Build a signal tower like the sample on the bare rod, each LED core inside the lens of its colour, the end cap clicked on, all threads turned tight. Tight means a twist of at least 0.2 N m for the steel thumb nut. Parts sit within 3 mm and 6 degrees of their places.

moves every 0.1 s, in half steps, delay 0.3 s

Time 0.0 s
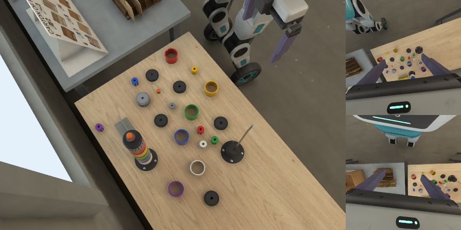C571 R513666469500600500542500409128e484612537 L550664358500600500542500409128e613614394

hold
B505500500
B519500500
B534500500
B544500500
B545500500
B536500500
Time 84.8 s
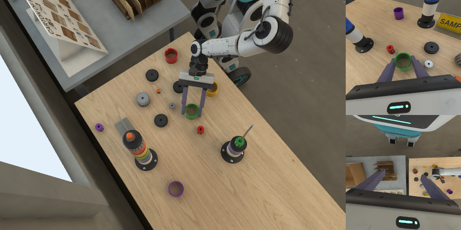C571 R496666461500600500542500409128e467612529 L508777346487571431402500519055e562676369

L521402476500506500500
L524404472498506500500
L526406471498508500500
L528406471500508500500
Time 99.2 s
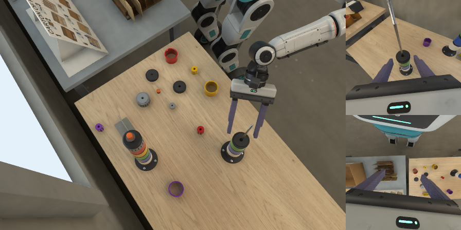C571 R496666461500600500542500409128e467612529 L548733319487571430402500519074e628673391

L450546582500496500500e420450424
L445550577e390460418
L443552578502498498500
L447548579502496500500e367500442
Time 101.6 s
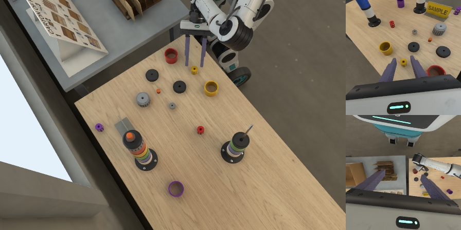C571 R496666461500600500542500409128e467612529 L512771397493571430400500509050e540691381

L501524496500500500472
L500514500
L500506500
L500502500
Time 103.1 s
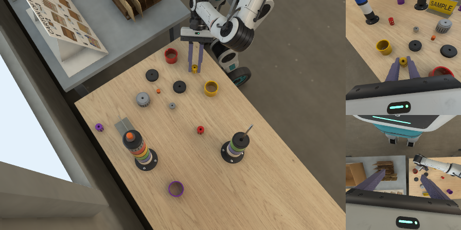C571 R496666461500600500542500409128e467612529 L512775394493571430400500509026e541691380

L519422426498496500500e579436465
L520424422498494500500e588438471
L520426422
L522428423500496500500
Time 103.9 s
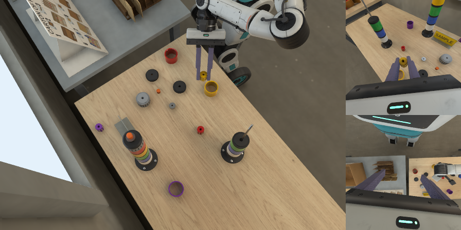C571 R496666461500600500542500409128e467612529 L519740366497571430400500504026e573665367

L532418433498494500500
L532418435498494500500
L534420434498496500500
L537422432498496500500
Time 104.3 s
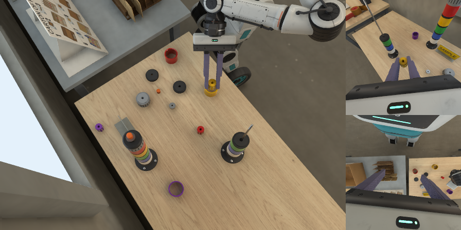C571 R496666461500600500542500409128e467612529 L526721348500571430400500501026e597661370

L538424432500496500500
L539426430500496500500
L540430427498496500500
L541436423498496500500e509508508
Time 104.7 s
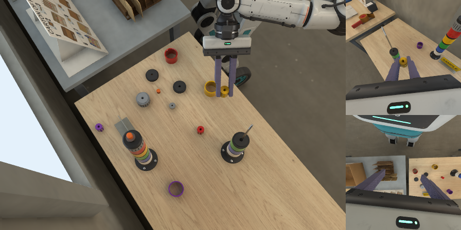C571 R496666461500600500542500409128e467612529 L532706336502571430400500498026e606662374

L539450422498496500500e505510503
L535466428
L526482444498498500500
L516494462
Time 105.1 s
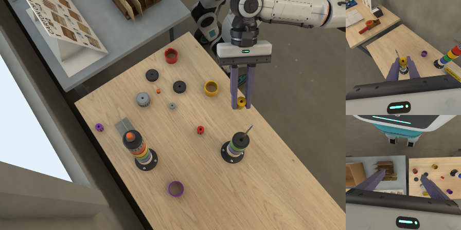C571 R496666461500600500542500409128e467612529 L542689317504571430400500494026e610663376

L506500481
hold
L500500500498500500500
hold
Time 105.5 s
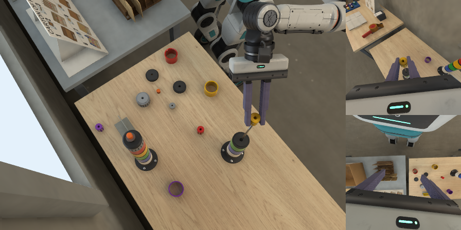C571 R496666461500600500542500409128e467613529 L547686306505571430400500493026e611663377

hold
L500514502
L500526502
L500528500
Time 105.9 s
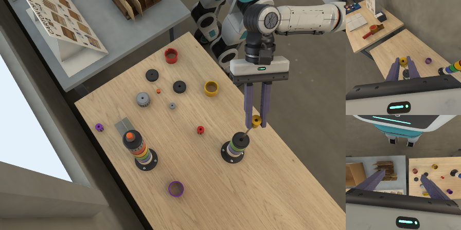C571 R496666461500600500542500409128e467613529 L547686306505570429400500493026e611663377

L500530500
L500548500
L500570500
L500588500
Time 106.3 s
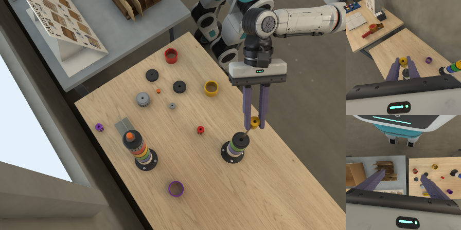C571 R496666461500600500542500409128e467613529 L547690306505570429400500493026e612664377

L500596500e505506505
L500598500e502506502
L500594500e498502500
L500582502502500500500
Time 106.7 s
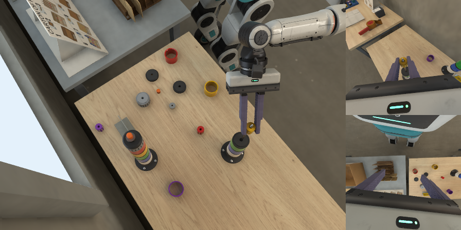C571 R496666461500600500542500409128e467613529 L547707306505570429400500493026e614664379

L500566502
L500542502
L500524500500500500520
L500510500
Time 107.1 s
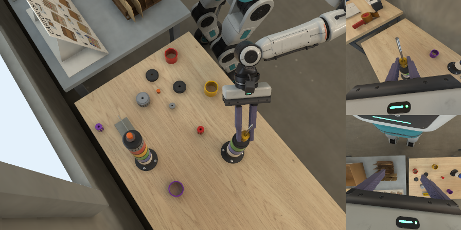C571 R496666461500600500542500409128e467612529 L547726306505571429400500493026e613664378

hold
L500502500
hold
hold
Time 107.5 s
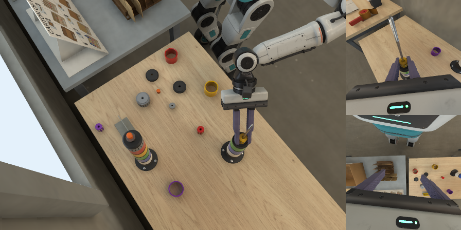C571 R496666461500600500542500409128e467612529 L547731306505571429400500492026e612664377

hold
hold
L498494522
L495488546500500500532
L493482572
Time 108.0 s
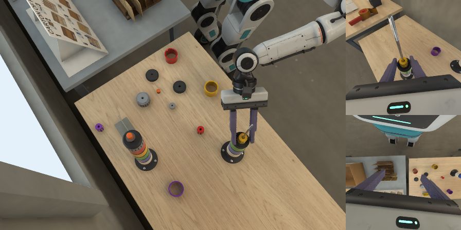C571 R496666461500600500542500409128e467612529 L547731306505571430400500492046e612664377

L491484592500502500500
L486500599
L478522598500502500500
L471544592
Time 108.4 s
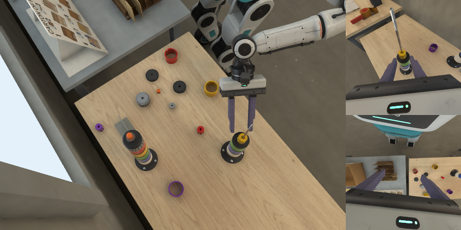C571 R496666461500600500542500409128e467612529 L546728318505571429400500493058e614664379

L470556586502504498500
L468560583
L468560583500504500500
L470560586500504500500
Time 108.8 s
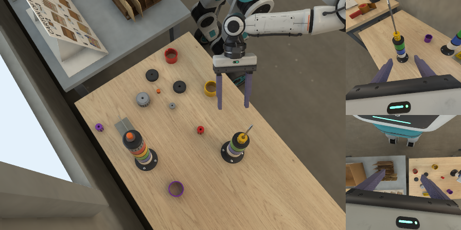C571 R496666461500600500542500409128e467612529 L540736341503571429400500495078e607663375

L472558588502504500500
L472558586e383530484
L475562583502502500500e380540496
L478566567
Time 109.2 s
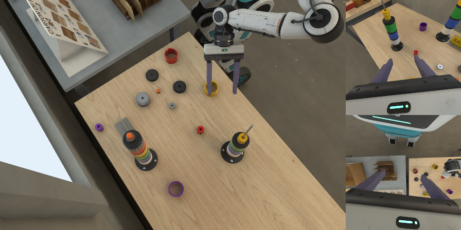C571 R496666461500600500542500409128e467612529 L534747358501570429400500498078e592665369

L482566549502502500500
L488554526
L494538507502502500500
L498520500
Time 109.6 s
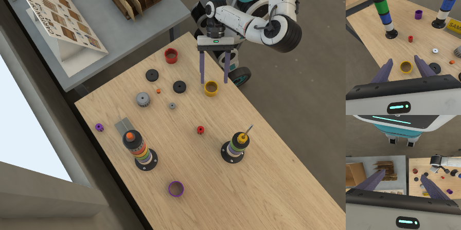C571 R496666461500600500542500409128e467612529 L529763375500570429400500500078e563676369

hold
hold
hold
L502512492
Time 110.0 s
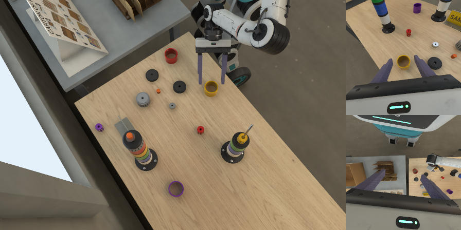C571 R496666461500600500542500409128e467612529 L528768376499571429400500501078e561679369

L501528484
L502540482
L501546484e489514506
L502538490
L501526496500500500474
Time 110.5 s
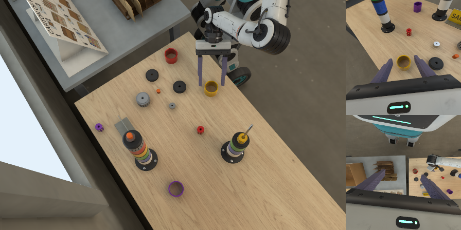C571 R496666461500600500542500409128e467612529 L528771374499571429400500500078e562680370

L500516500
hold
hold
L500500500
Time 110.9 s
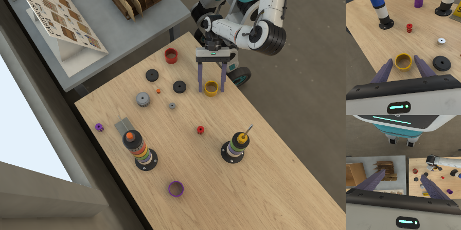C571 R496666461500600500542500409128e467612529 L529779372499571429400500501078e560683371

hold
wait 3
L500478500
L500454498
L501428486500502500500
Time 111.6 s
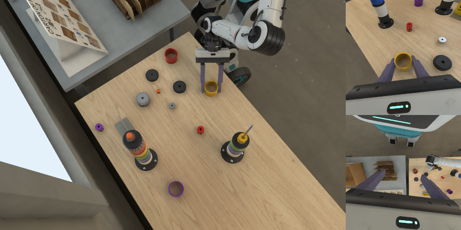C571 R496666461500600500542500409128e467612529 L528780372499571429400500501056e559683371

L504410470
L505406454498504500500e574436487
L505410444498504500500
L507414438498504500500
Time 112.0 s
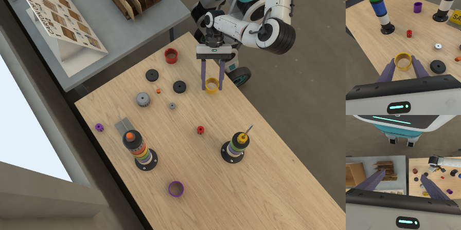C571 R496666461500600500542500409128e467612529 L529768370498571430400500502056e564678369

L507418434498506500500
L507416434498506500500
L509414437500504500500
L513412439500504500500
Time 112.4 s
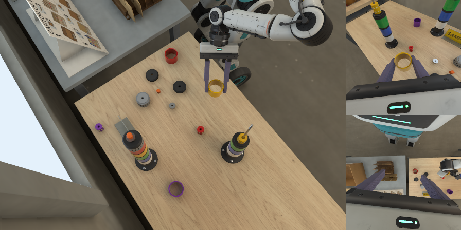C571 R496666461500600500542500409128e467612529 L530746356496571430400500505056e590664369

L516410442498506500500
L517410446498506500500e560514535
L519408449498506500500e551516531
L518408451498506500500e536518526
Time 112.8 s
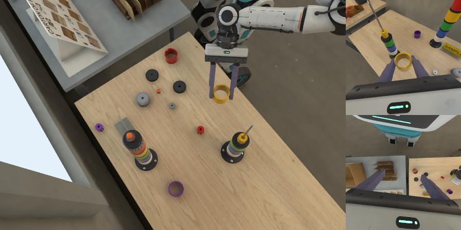C571 R496666461500600500542500409128e467612529 L532729344494571430400500508056e605662374

L520408451498504500500
L520408451498504500500
L523410450498504498500
L524412446498504500500
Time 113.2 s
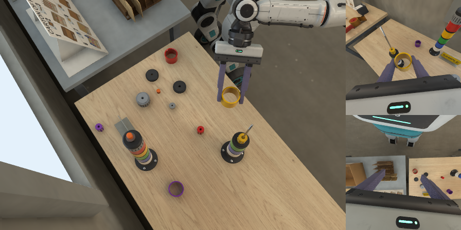C571 R496666461500600500542500409128e467612529 L537707331490571430401499513056e618666381

L524420442500504500500
L526446432500504500500
L525474428498504500500
L520496441e498508500
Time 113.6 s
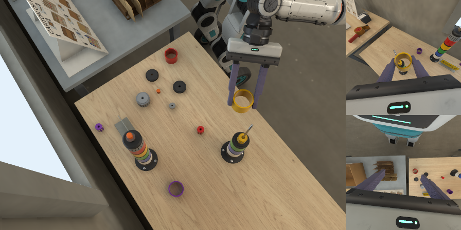C571 R496666461500600500542500409128e467612529 L541690321488571431401500516056e619667382

L512504462e500508500
L504504482
hold
L500500500
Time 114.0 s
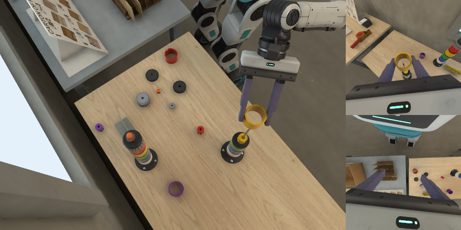C571 R496666461500600500542500409128e467612529 L546685307487571431402500518056e618667382

hold
L500504500
L500522500500502500500
L500546500
L500572500
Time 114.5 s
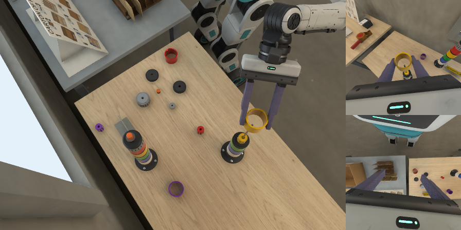C571 R496666461500600500542500409128e467612529 L546685306487571430402500518056e618667382

L500588500
L500596500e514510513
L500598500
L498598500
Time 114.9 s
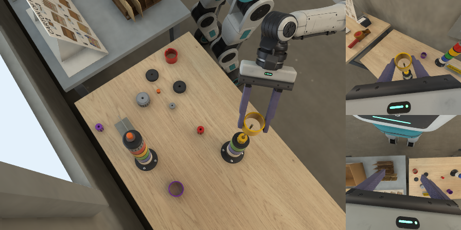C571 R496666461500600500542500409128e467612529 L546695306487571431402500519056e621668384

L502596500
L500580502
L500560502
L500540502
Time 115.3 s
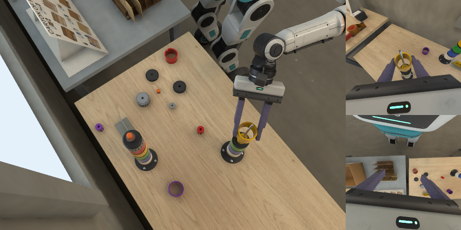C571 R496666461500600500542500409128e467612529 L546716306487571430402500519056e623668386

L502524500500500500519e500504500
L500510500e498508500
hold
hold
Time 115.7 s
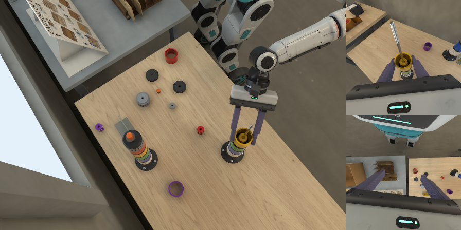C571 R496666461500600500542500409128e467612529 L546731307486571430402500519056e622668385

L500500500
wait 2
L504496519
L508488542500500500504
L512482568
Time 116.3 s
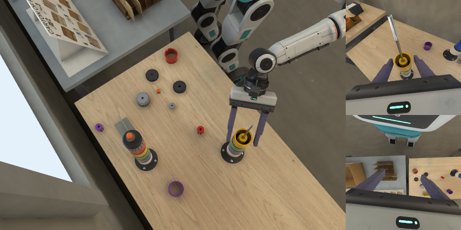C571 R496666461500600500542500409128e467612529 L546732306487570430402500519075e622668385

L511482586
L491498592500502500500e518508520
L467518591500504500500
L448532581502506500500
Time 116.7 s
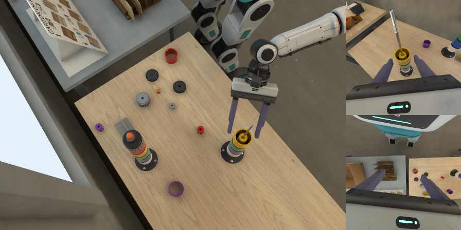C571 R496666461500600500542500409128e467612529 L548729315486570430402500519079e626669388

L440540573502506498500
L435546568500506498500e418468430
L433548566500506500500e399464426
L433550566502506500500
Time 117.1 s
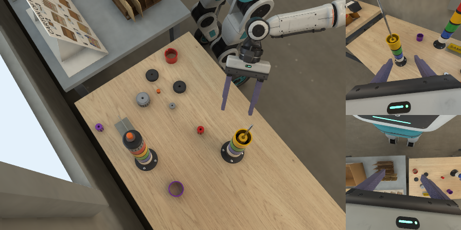C571 R496666461500600500542500409128e467612529 L540733336484570431403500522079e622668385

L433548568502506500500
L433544568502506500500
L434542570502506500500
L434542570
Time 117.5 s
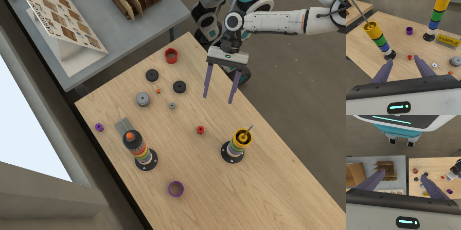C571 R496666461500600500542500409128e467612529 L526743351481570431404500527079e598663371

L434542570500506500500
L435546568500506500500
L438550565502506500500
L444554552502506500500
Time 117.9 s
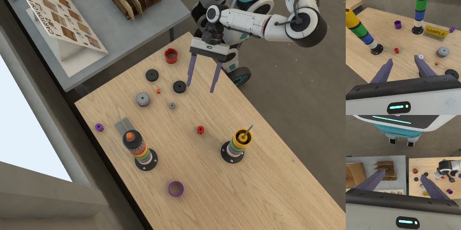C571 R496666461500600500542500409128e467612529 L512753366479571432405500530079e570669367

L455556538
L472546519e458526518
L485532505500502500500e480512508
L494516499e495506503
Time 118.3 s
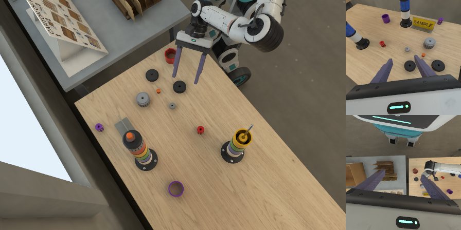C571 R496666461500600500542500409128e467612529 L499764379476571433406500534079e551679372

Le500500500
L500500500
hold
L500502500
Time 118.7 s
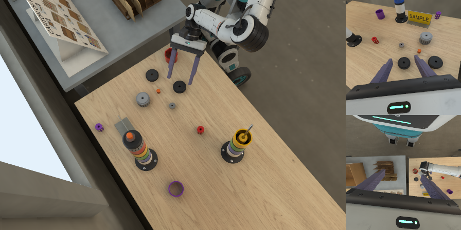C571 R496666461500600500542500409128e467612529 L496770380476570433406500534079e548681373

L497512493
L497524487
L497536483
L497542487502502500500
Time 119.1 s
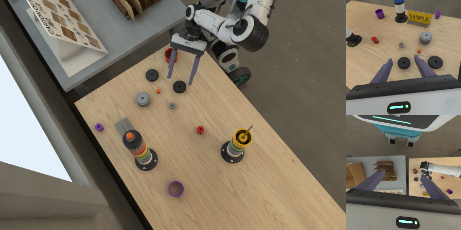C571 R496666461500600500542500409128e467612529 L496771380475571433406500535079e548681373

L500534492
L501524496500500500473
L500514500
hold
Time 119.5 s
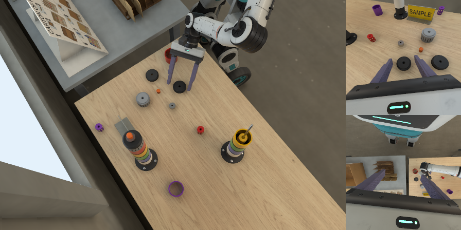C571 R496666461500600500542500409128e467612529 L495779377475571434406500535079e548684374

L500502500
hold
hold
hold
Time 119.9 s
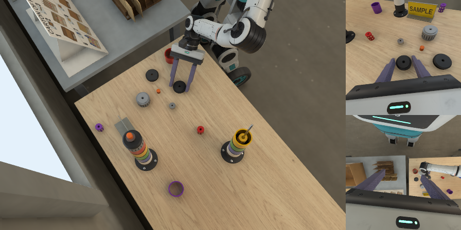C571 R496666461500600500542500409128e467612529 L495781377475571434406500535055e547685375

hold
L500480500
L502454498e509470488
L509428486500496500500e525456479
L520414473500492500500e542448474
L527408461500492500500e561446474
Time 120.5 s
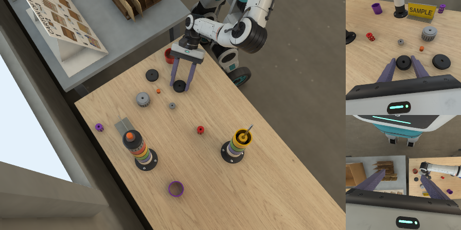C571 R496666461500600500542500409128e467612529 L495776376475571434406500535055e548682374

L534412452498490500500e568448477
L540416447498490500500e575450483
L540420445498490500500
L540420443500488500500
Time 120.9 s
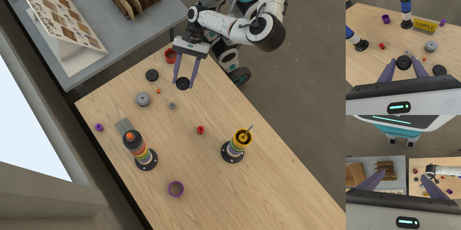C571 R496666461500600500542500409128e467612529 L500759370478571433405500531055e557674369

L543420441500488500500
L543420441498488500500
L543422441498488500500
L543420441498488500500
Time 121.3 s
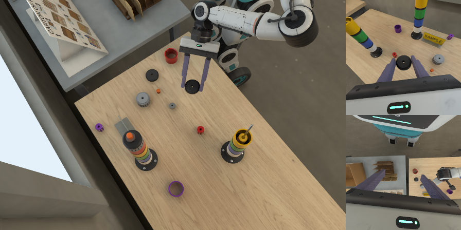C571 R496666461500600500542500409128e467612529 L509741358484571432403500523055e575664367

L542420443498488500500
L544420446500488500500
L544420444500488500500
L543420441498488500500
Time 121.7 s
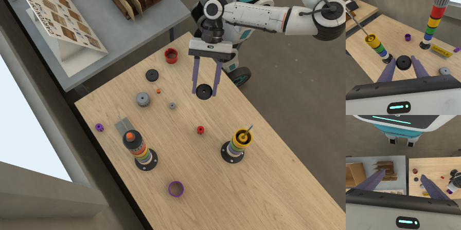C571 R496666461500600500542500409128e467612529 L519722344490571430401500513055e597661370

L543422441498488500500
L543422441498490500500
L545424442498490500500
L545424440498488500500
